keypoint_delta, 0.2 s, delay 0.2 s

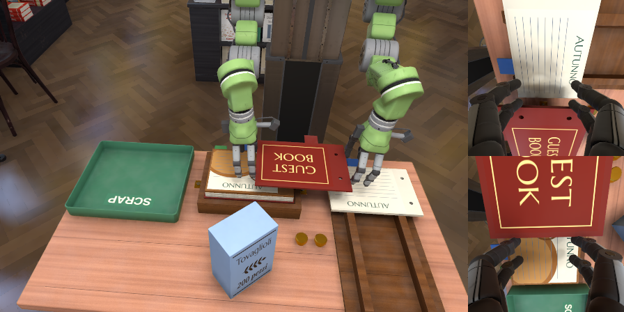R 34 655 663, 11 99 -1, -9 0 -100, 80, tips 18 -48 147, 18 48 147, -18 48 147, -18 -48 147. L 326 655 635, -12 99 1, -9 0 -100, 79, tips 18 48 147, 18 -48 147, -18 -48 147, -18 48 147. Base. Camera 1609, 0 69 72, 100 0 0

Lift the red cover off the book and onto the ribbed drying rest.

R575499489501501502502500493t501500499i500500499m500500500r500500500 L570499489498501495499501504t500500501i500500500m500499499r500501499 B500500500
